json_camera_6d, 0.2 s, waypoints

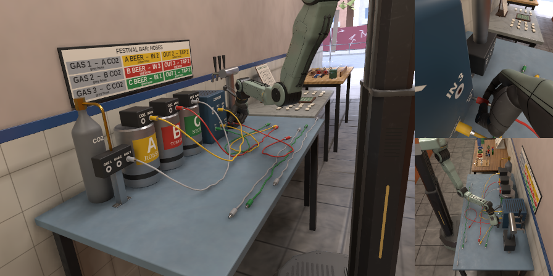R 138 -75 1636, -42 89 20, 50 3 87, 1, tips 24 42 127, 24 70 131, 8 54 75, -14 52 67. Base. Camera 1309, -9 -95 -31
{"arm": {"position": [0.138, -0.075, 1.636], "rotation": [-0.762, -0.462, 0.454, 0.496, 0.033, 0.867], "gripper": 0.001, "thumb": [0.024, 0.042, 0.127], "index": [0.024, 0.070, 0.131], "middle": [0.008, 0.054, 0.075], "ring": [-0.014, 0.052, 0.067]}, "base": [0.000, 0.000, 0.000]}

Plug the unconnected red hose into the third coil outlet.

{"arm": {"position": [0.133, -0.075, 1.638], "rotation": [-0.758, -0.467, 0.455, 0.499, 0.033, 0.866], "gripper": 0.000, "thumb": [0.025, 0.050, 0.123], "index": [0.026, 0.061, 0.126], "middle": [0.008, 0.055, 0.074], "ring": [-0.014, 0.052, 0.068]}, "base": [0.000, 0.000, 0.000]}
